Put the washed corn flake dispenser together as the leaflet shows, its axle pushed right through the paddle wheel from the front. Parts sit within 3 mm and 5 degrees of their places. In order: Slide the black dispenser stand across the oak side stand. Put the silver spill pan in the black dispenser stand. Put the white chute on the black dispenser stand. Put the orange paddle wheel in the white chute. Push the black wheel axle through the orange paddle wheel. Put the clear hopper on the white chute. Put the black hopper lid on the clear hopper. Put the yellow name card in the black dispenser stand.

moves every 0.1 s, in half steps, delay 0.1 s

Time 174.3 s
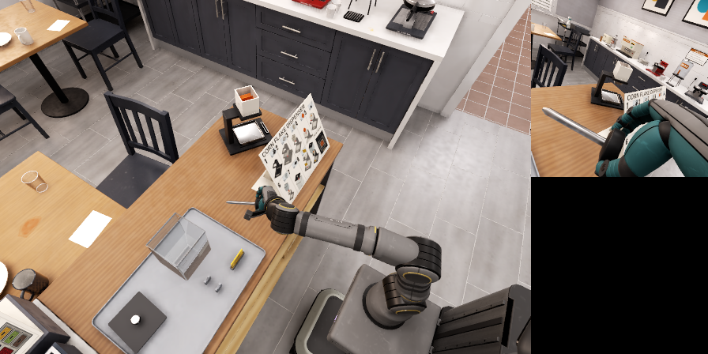C555 R500697368464592515511488599039t513512605i520563605m505564605e589659306

R495484523502496501500
hold
hold
hold
hold
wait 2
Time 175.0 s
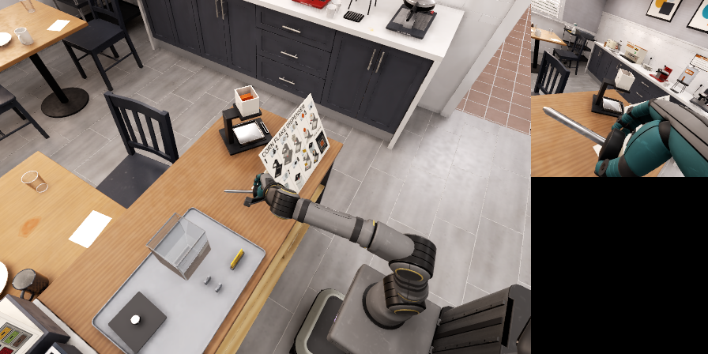C555 R499694372463592515508487599039t513512605i520563605m505564605e588660307

R500500500
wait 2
B501498500
B504491500
R499500504 B509481500
B515472500
B519463500
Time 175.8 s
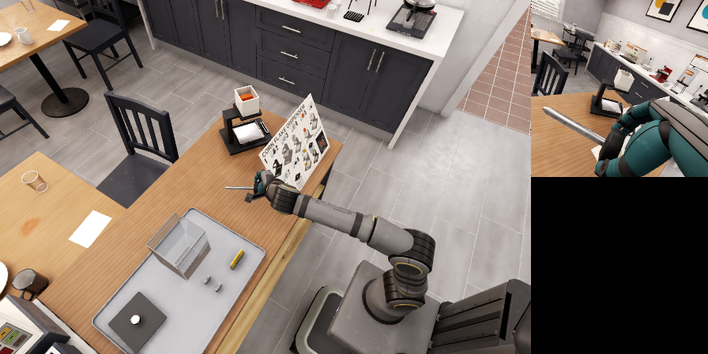C555 R500694380463592515508487599039t513512605i520563605m505564605e589660315

B523455500
B526448500
B528444500
B530441500
B531439500
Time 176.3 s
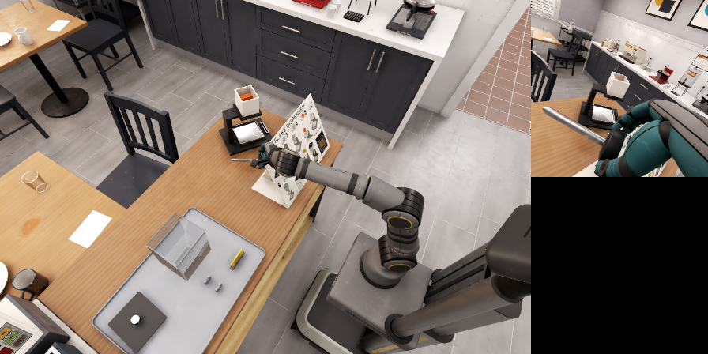C555 R503694411463592515508487599039t513512605i520563605m505564605e592660346

B531439500
B529442500
B527446501
B525451501
B522457500
